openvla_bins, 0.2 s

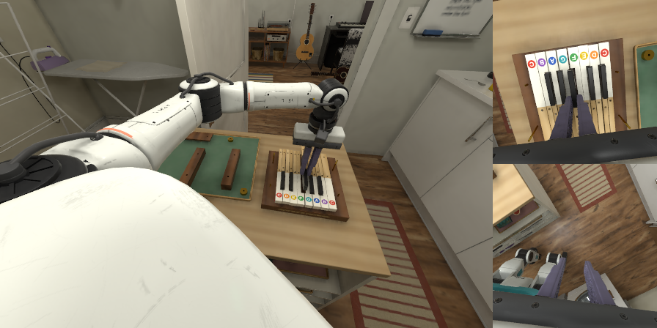R 372 293 92, 0 71 70, 66 53 -53, 40. L 199 22 611, 0 72 70, -98 -13 13, 10. Base. Head 48 44. Camera 1349, 0 -72 -70

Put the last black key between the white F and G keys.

128 128 128 128 128 128 79 128 131 131 128 128 128 1 128 128 128 128 128
